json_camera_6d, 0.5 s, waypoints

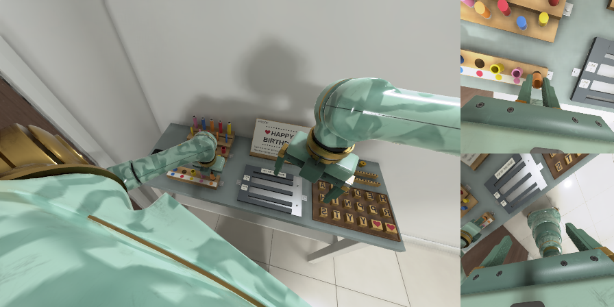R 165 68 402, 0 62 79, 81 46 -36, 110. L -74 78 713, 4 48 88, 96 21 -16, 20. Base. Camera 1488, 0 -62 -79
{"right": {"position": [0.165, 0.068, 0.402], "rotation": [0.587, -0.637, 0.499, 0.809, 0.462, -0.363], "gripper": 0.110}, "left": {"position": [-0.074, 0.078, 0.713], "rotation": [0.259, -0.854, 0.452, 0.965, 0.208, -0.160], "gripper": 0.020}, "base": [0.000, 0.000, 0.000]}

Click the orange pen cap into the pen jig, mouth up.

{"right": {"position": [0.165, 0.067, 0.402], "rotation": [0.587, -0.637, 0.499, 0.809, 0.462, -0.363], "gripper": 0.110}, "left": {"position": [-0.074, 0.092, 0.732], "rotation": [0.258, -0.854, 0.451, 0.965, 0.208, -0.160], "gripper": 0.000}, "base": [0.000, 0.000, 0.000]}
